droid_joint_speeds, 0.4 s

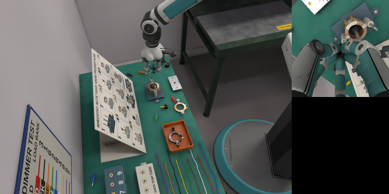R joints 4 52 77 0 50 -25, 701 -40 127, 0 0 -100, 93 37 0, 14, tips 0 -14 147, 13 -4 146, 9 12 146, -9 12 146, -13 -4 146. Torso joints 753. Camera 555 717 884, 16 -60 -78, -98 -17 -7

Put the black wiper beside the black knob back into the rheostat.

[-0.14, -0.01, 0.02, 0.00, -0.01, 0.14, 1.00, 0.000, 0.000, 0.000, 0.000, -0.004, 0.003, 0.000, 0.000, 0.003, 0.000, 0.000, 0.000, 0.000, -0.003, 0.000, 0.000]
